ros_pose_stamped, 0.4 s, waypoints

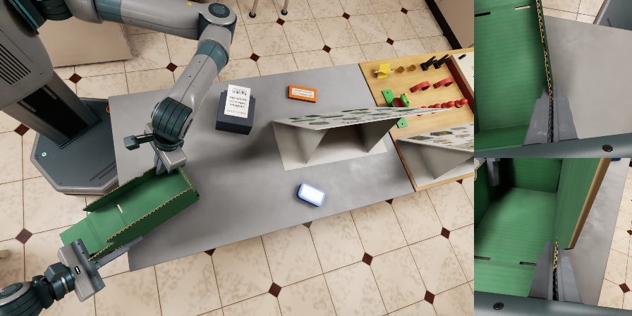R 662 -25 36, 15 82 -55, 98 -18 0, 2. L 553 149 47, -3 -31 -95, -98 18 -2, 3. Base. Camera 775 119 769, -11 30 -95, 70 70 14
right_pose: {position: {x: 0.6625, y: -0.0248, z: 0.0364}, orientation: {x: -0.678, y: -0.562, z: -0.365, w: 0.304}}
right_gripper: {position: 0.0024}
left_pose: {position: {x: 0.5529, y: 0.1485, z: 0.0471}, orientation: {x: 0.629, y: -0.761, z: 0.111, w: 0.114}}
left_gripper: {position: 0.0026}
base: {forward: 0.0000, left: 0.0000, turn_left: 0.000}

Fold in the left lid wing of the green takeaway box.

right_pose: {position: {x: 0.6635, y: 0.0385, z: 0.0367}, orientation: {x: -0.691, y: -0.541, z: -0.378, w: 0.294}}
right_gripper: {position: 0.0000}
left_pose: {position: {x: 0.5659, y: 0.2194, z: 0.0477}, orientation: {x: 0.605, y: -0.780, z: 0.108, w: 0.115}}
left_gripper: {position: 0.0000}
